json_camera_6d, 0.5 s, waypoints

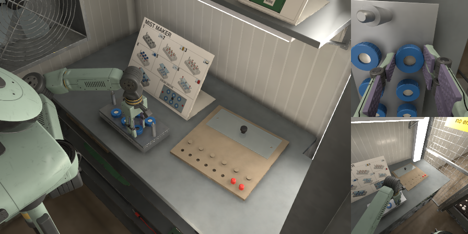R -152 42 1377, 0 70 71, -69 52 -51, 42. Camera 1074, 0 -70 -71
{"arm": {"position": [-0.152, 0.042, 1.377], "rotation": [0.728, 0.487, -0.483, -0.685, 0.518, -0.512], "gripper": 0.042}}

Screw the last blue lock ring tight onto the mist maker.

{"arm": {"position": [-0.152, 0.042, 1.376], "rotation": [-0.269, 0.686, -0.676, -0.963, -0.191, 0.189], "gripper": 0.037}}
